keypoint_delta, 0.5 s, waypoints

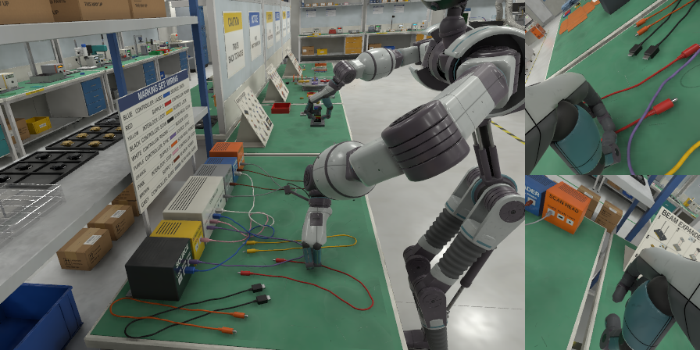R 249 488 1751, 0 100 0, -95 0 30, 10, tips 24 37 133, 26 80 136, 8 54 93. L 109 675 873, -1 100 0, 14 0 99, 0, tips 24 -50 133, 28 -67 135, 9 -54 87. Base. Camera 675, -2 40 92, 100 5 0

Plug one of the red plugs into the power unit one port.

R500500500496499501504499498t500500500i501500500m500500500 L509445495503499500502499500t504476485i505523484m500500492 B500500500
